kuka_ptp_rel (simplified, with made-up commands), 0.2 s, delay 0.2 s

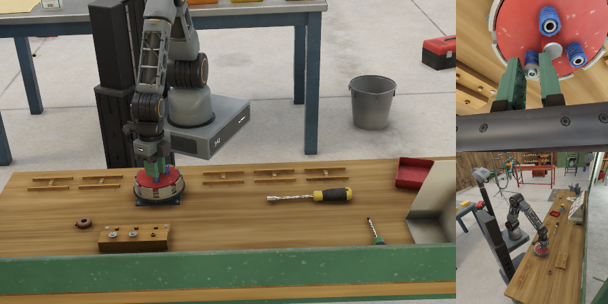R joints 74 17 124 0 37 -70, 159 -353 895, 0 -1 -100, 7 100 -1, 19. Torso joints 474. Base. Camera 1025 -1490 1740, -43 76 -49, 88 47 -4

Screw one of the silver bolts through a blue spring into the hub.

PTP_REL {A1 0.07, A2 -0.09, A3 0.16, A4 0.22, A5 -0.23, A6 23.30}
GRIP(0.0)
